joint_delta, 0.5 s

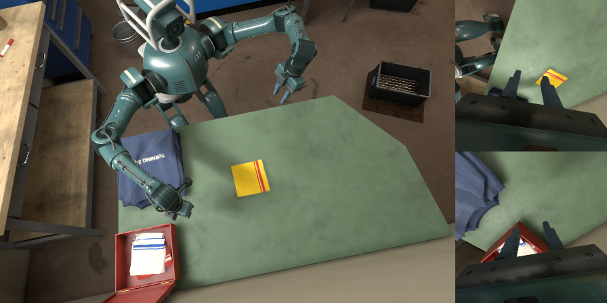R joints 118 41 -119 61 108 -90 73, 575 -375 968, 5 -6 -100, 85 53 1, 45. L joints 116 42 -90 80 120 -102 -55, 484 198 1064, -5 -27 -96, 99 -17 -1, 40. Torso joints 275. Base. Camera 824 -266 1843, -34 18 -92, 63 77 -8

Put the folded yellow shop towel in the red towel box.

R498402510549546517838503 L499501500502500502500500 T501 B500500500
